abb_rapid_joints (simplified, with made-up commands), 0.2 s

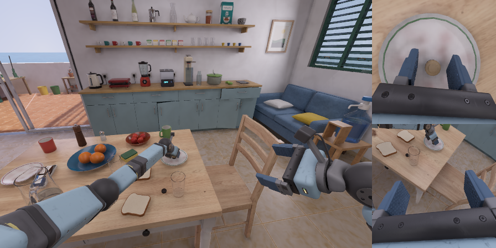R joints 38 24 -33 126 -128 69 -21, 526 -53 388, 48 78 -40, 86 -32 40, 94. L joints 48 21 -28 43 -147 48 3, 858 424 40, 60 0 -80, 0 -100 0, 50. Torso joints 312. Camera 152 36 663, 82 35 -45, 39 -92 0
T_ROB_R: MoveAbsJ [38.1,23.7,-33.1,126.5,-128.2,68.7,-21.1], v10, fine, tool0;
T_ROB_R: g_MoveTo 94.0;
T_ROB_L: MoveAbsJ [48.2,21.1,-28.2,43.1,-147.3,48.2,3.0], v10, fine, tool0;
T_ROB_L: g_MoveTo 49.8;
Set_torso [312.3];

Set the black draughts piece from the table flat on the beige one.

! wait
